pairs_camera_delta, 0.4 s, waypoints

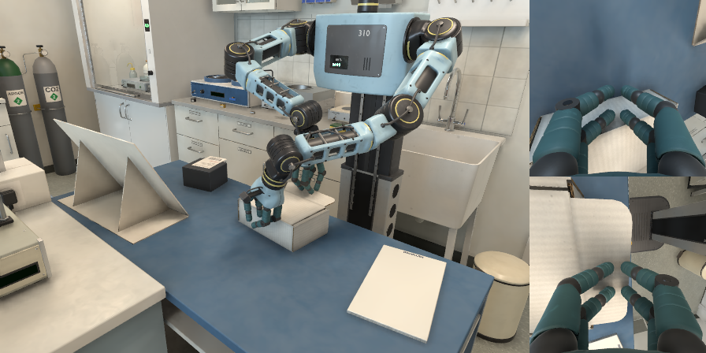R 130 29 1083, 9 88 46, 72 -38 58, 7, tips 18 -12 131, 19 11 131, -19 12 131, -19 -11 131. L -18 109 954, -28 72 64, -59 -65 47, 7, tips 18 11 131, 19 -12 131, -19 -11 131, -19 11 131. Base. Camera 1407, 1 -93 -38

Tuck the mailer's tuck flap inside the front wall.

R: position x=+29 y=+10 z=+33 rotation rx=+0.2 ry=+0.6 rz=+0.2 grip=-1 thumb thumb_x=+1 thumb_y=+1 thumb_z=+0 index index_x=+0 index_y=+0 index_z=+0 middle middle_x=+0 middle_y=+0 middle_z=+0 ring ring_x=+0 ring_y=+0 ring_z=+0 | L: position x=-5 y=-1 z=+7 rotation rx=-0.3 ry=+2.0 rz=+1.2 grip=-1 thumb thumb_x=+0 thumb_y=+0 thumb_z=+0 index index_x=+0 index_y=+0 index_z=+0 middle middle_x=+0 middle_y=+0 middle_z=+0 ring ring_x=+0 ring_y=+0 ring_z=+0 | base forward=+0 left=+0 turn_left=+0.0
